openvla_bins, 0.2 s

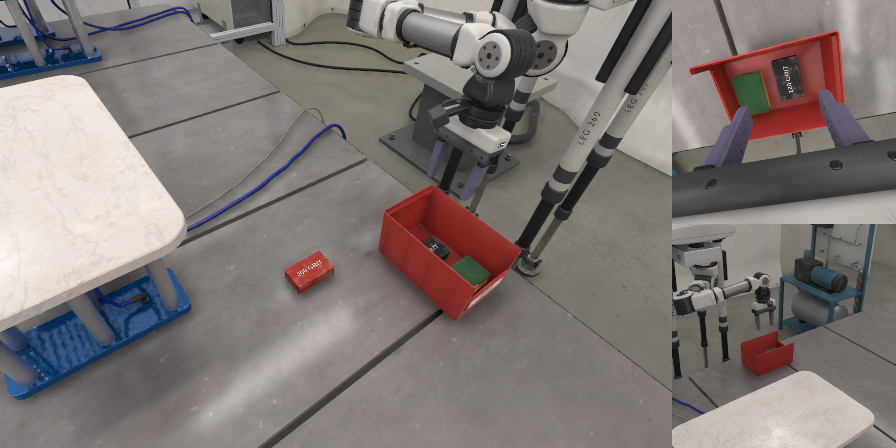R 205 -77 714, -16 74 65, -62 -59 52, 68. Camera 688, 6 -69 -72

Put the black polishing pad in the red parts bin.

done
